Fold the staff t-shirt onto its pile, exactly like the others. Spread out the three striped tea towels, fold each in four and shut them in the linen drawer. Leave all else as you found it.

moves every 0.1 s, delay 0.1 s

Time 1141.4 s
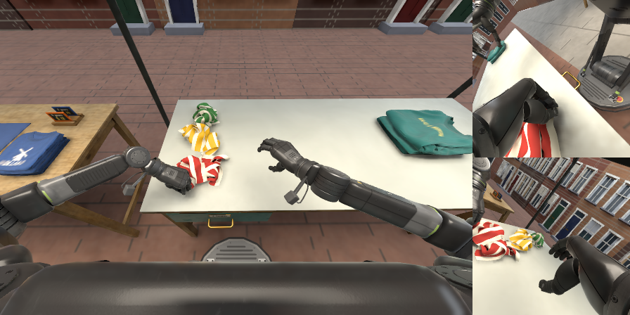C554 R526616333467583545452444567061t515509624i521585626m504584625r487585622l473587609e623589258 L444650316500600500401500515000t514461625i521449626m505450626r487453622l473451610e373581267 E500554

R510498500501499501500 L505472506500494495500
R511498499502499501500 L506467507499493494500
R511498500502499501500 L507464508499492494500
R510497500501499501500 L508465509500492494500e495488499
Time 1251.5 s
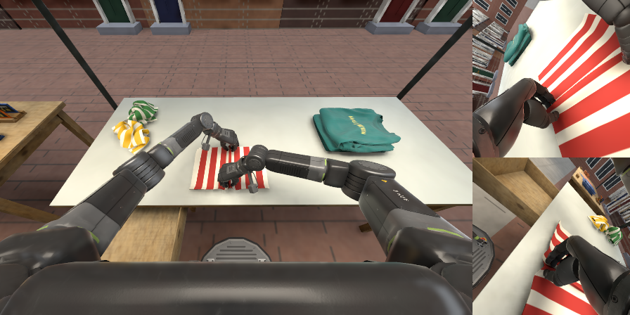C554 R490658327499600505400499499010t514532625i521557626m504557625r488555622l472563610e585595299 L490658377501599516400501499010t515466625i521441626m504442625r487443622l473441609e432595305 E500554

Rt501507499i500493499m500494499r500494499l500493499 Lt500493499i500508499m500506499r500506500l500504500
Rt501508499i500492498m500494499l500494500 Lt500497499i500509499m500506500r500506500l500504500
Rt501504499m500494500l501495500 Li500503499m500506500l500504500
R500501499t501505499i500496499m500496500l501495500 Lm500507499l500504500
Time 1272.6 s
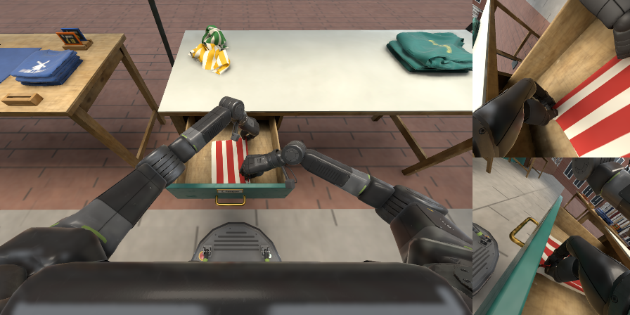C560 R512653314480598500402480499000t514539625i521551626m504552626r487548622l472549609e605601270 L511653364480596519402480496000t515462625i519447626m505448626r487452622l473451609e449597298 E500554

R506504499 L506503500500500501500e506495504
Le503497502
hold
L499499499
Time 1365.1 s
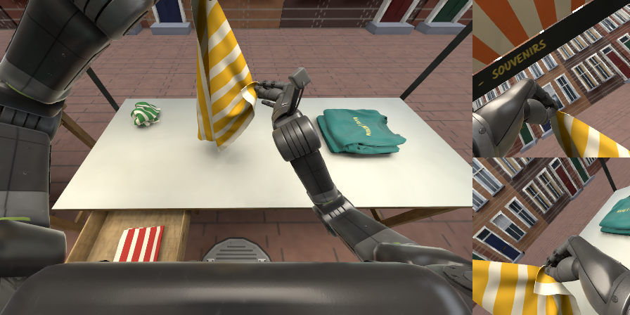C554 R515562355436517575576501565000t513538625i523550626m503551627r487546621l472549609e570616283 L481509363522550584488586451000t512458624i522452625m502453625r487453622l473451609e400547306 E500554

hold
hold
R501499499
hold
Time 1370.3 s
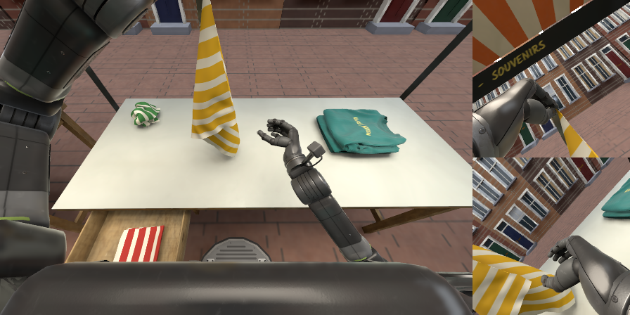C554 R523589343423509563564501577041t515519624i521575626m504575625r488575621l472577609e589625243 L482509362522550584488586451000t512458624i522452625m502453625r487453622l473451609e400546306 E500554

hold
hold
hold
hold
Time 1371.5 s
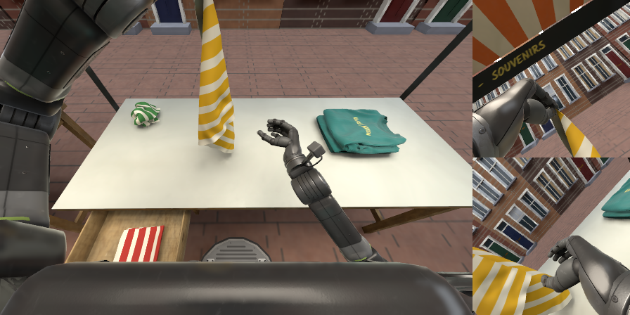C554 R523589343423509563564501577041t515519624i521575626m504575625r488575621l472577609e589625243 L482509363522550584488586451000t512458624i522452625m502453625r487453622l473451609e400546306 E500554

hold
hold
hold
hold
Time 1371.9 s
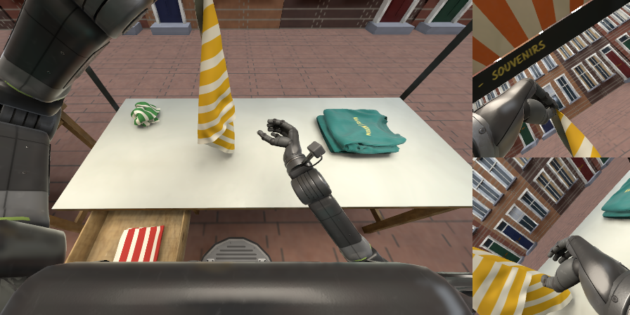C554 R523589343423509563564501577041t515519624i521575626m504575625r488575621l472577609e589625243 L482509363522550584488586451000t512458624i522452625m502453625r487453622l473451609e400546306 E500554

hold
hold
hold
hold
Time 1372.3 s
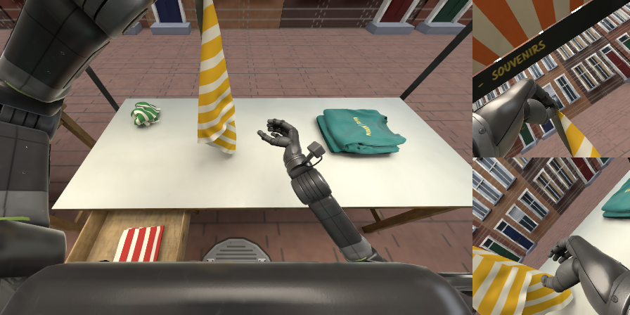C554 R523589343423509563564501577041t515519624i521575626m504575625r488575621l472577609e589625243 L482509363522550584488586451000t512458624i522452625m502453625r487453622l473451609e400546306 E500554

hold
hold
hold
hold
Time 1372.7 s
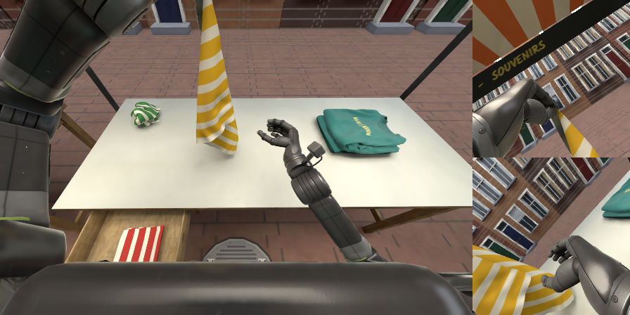C554 R523589343423509563564501577041t515519624i521575626m504575625r488575621l472577609e589625243 L482509362522550584488586451000t512458624i522452625m502453625r487453622l473451609e400546306 E500554

hold
hold
hold
hold
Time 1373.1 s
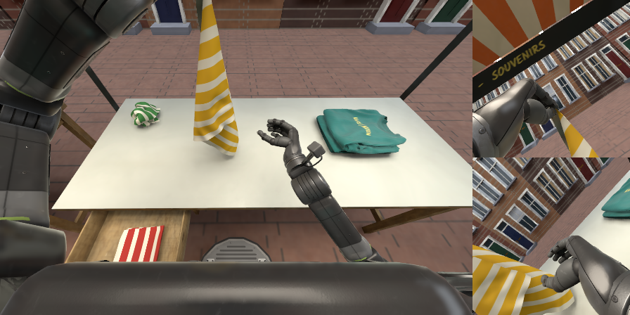C554 R523589343423509563564501577041t515519624i521575626m504575625r488575621l472577609e589625243 L482509363522550584488586451000t512458624i522452625m502453625r487453622l473451609e400546306 E500554

hold
hold
hold
hold
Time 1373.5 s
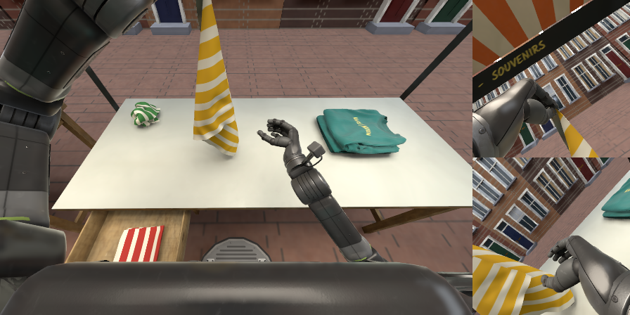C554 R523589343423509563564501577041t515519624i521575626m504575625r488575621l472577609e589625243 L482509363522550584488586451000t512458624i522452625m502453625r487453622l473451609e400546306 E500554

hold
hold
hold
hold
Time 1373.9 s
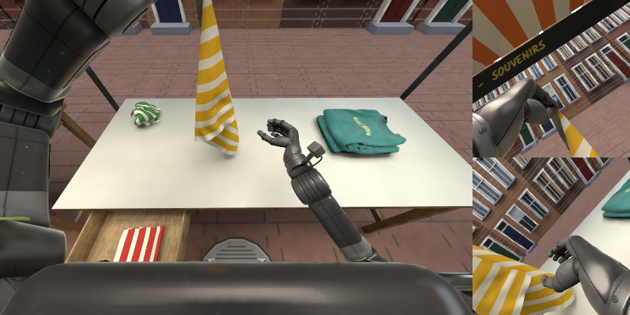C554 R523589343423509563564501577041t515519624i521575626m504575625r488575621l472577609e589625243 L482509362522550584488586451000t512458624i522452625m502453625r487453622l473451609e400546306 E500554

hold
hold
hold
hold
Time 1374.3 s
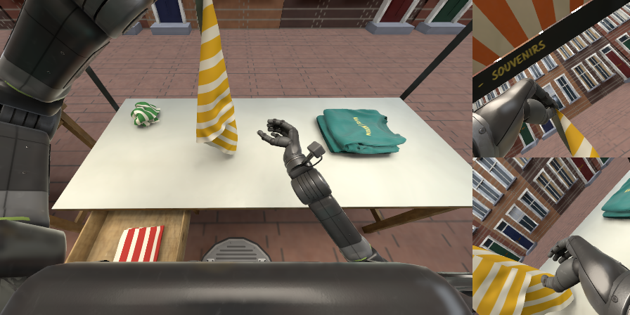C554 R523589343423509563564501577041t515519624i521575626m504575625r488575621l472577609e589625243 L482509363522550584488586451000t512458624i522452625m502453625r487453622l473451609e400546306 E500554

hold
hold
hold
hold
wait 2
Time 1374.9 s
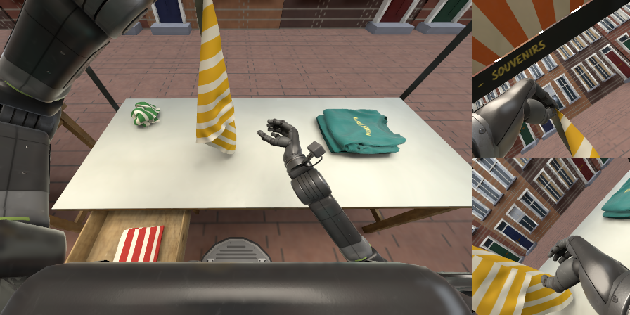C554 R523589343423509563564501577041t515519624i521575626m504575625r488575621l472577609e589625243 L482509363522550584488586451000t512458624i522452625m502453625r487453622l473451609e400546306 E500554

hold
hold
hold
hold
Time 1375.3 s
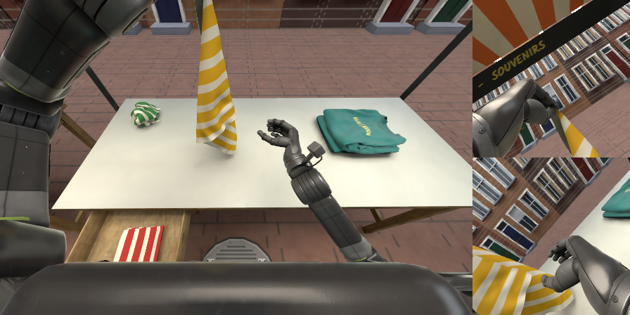C554 R523589343423509563564501577041t515519624i521575626m504575625r488575621l472577609e589625243 L482509363522550584488586451000t512458624i522452625m502453625r487453622l473451609e400546306 E500554

hold
hold
hold
hold
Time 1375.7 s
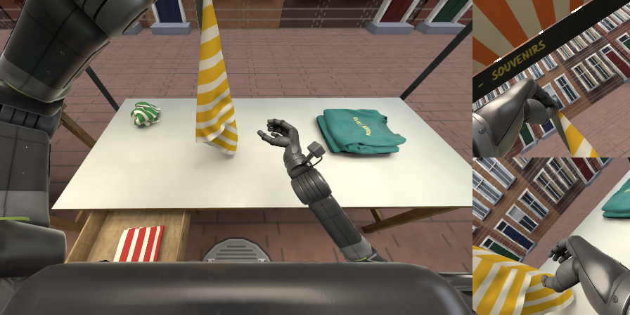C554 R523589343423509563564501577041t515519624i521575626m504575625r488575621l472577609e589625243 L482509363522550584488586451000t512458624i522452625m502453625r487453622l473451609e400546306 E500554

hold
hold
hold
R499499499 L500499501500503500500
R498499499 L499499502500506500500
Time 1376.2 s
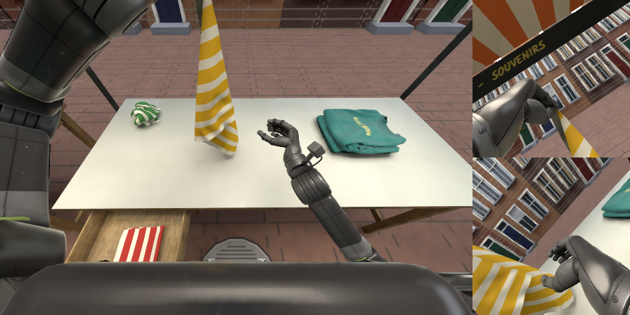C554 R523589343423509563564501577041t515519624i521575626m504575625r488575621l472577609e589625243 L482509363522550584488586451000t512458624i522452625m502453625r487453622l473451609e400546306 E500554

R497500500 L498500503500510500500
R496500500501499500500 L497500504501512500500
R496500500e501499502 L497499505501513500500
R497500500 L498499505500513500500
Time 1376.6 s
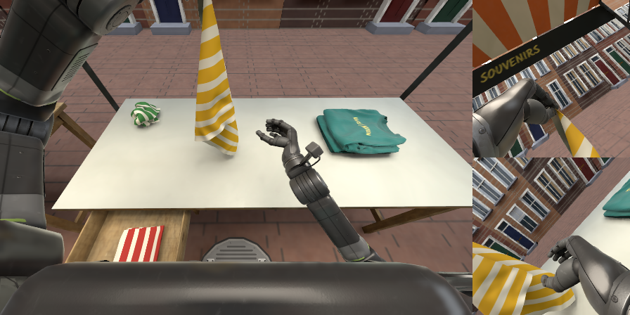C554 R521589344422508563563500578041t515519624i521575626m504575625r488575621l472577609e589625244 L482509364536550579479587454000t512458624i521452625m502453626r487453622l473451609e394550302 E500554

R497500500 L499499504500513500500
R497500500 L499499504500513500500
R497500500 L498499505500513500500
R497500500500499501500 L499499505500513500500
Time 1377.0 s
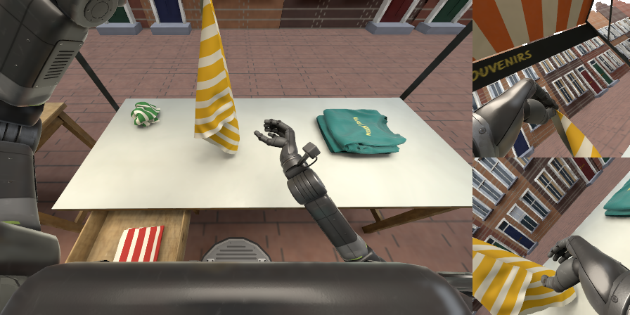C554 R520590344422508563563500578041t515519624i521575626m504575625r488575621l472577609e588625244 L482509366548550572472586458000t512458624i521452625m502453626r487453622l473451609e391551300 E500554

R496500500 L499498505500513500500
R497500500 L499499505500513500500
R497499500501500500500 L499499505500513500500
R497499500 L499499505500513500500
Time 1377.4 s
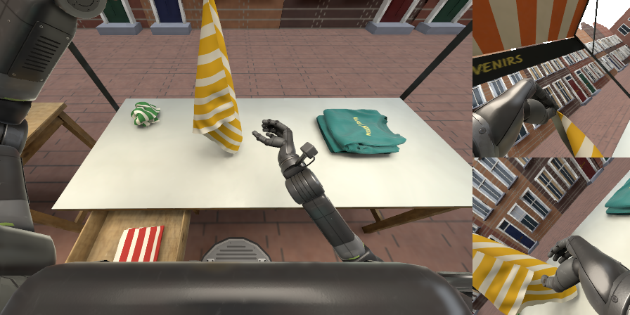C554 R518590344422507562562500578041t515519624i521575626m504575625r488575621l472577609e587626244 L481509368560551562464586464000t512458624i521453625m502453626r487453622l473451609e388549297 E500554

R496500500 L499498505500513500500
R497500500 L499499505500513499500e504505504
R497500500500499501500 L500500505500513499500
R497500500 L500499505500513500500
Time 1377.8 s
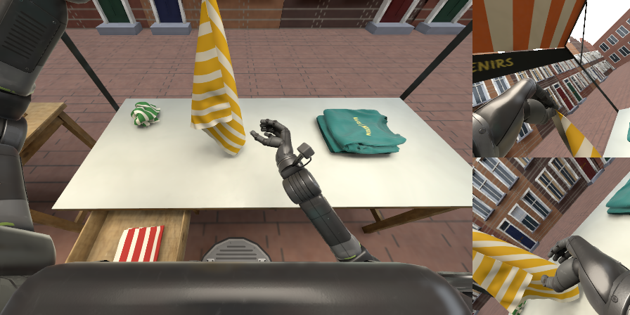C554 R517590344422507562562500579041t515519624i521575626m504575625r488575621l472577609e585627245 L481509370572550548459587472000t512458624i521453625m502452626r487453622l473451609e389550298 E500554

R497500500 L501499505500513500500
R497500500 L501499505501513500500
R497500499 L500499505501513500500
R497500499501500500500 L500499505500513500500
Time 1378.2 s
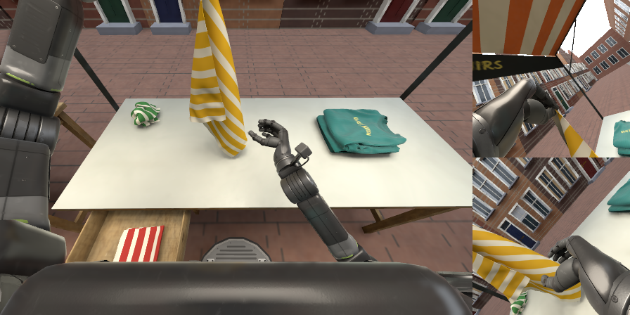C554 R515591344421507561562500579041t515519624i521575626m504575625r488575621l472577609e584627245 L481509372579550536455587479000t511458624i521453624m502452626r487453622l473451609e395554303 E500554

R497500499 L500499505500513500500
R497500500500499501500 L500499505500513500500
R497499500500499501500 L500498505500513500500
R497499499 L501498505500513500500
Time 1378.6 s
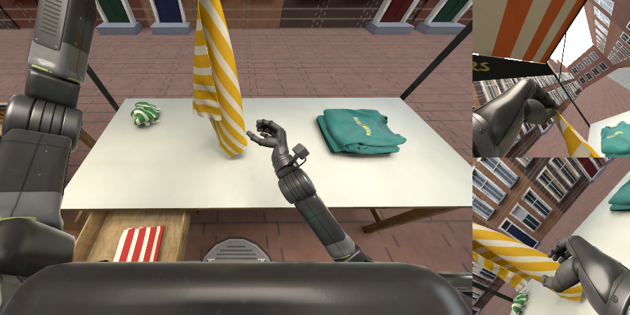C554 R514591344421506561561500579041t515519624i521575626m504575625r488575621l472577609e582628245 L481509374585550518451587489000t511458624i521454624m502452627r487453622l473451609e407554310 E500554

R498500499 L501498503500510500500
R499500499 L501499501500507501500
R499499499 L500499500500504501500
L500499499
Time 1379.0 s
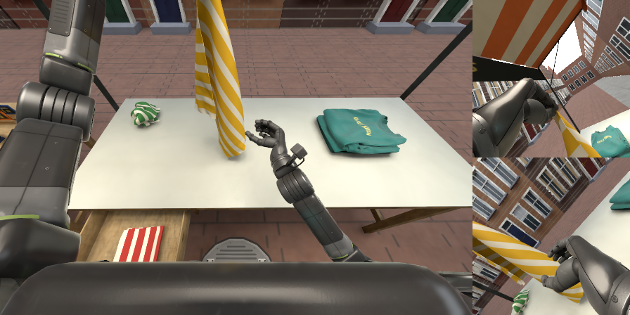C554 R513591344421505561561500579041t515519624i521575626m504575625r488575621l472577609e581628245 L481509375586550509450586495000t511458624i521454624m502451627r487453622l473451609e413550313 E500554

hold
hold
hold
hold
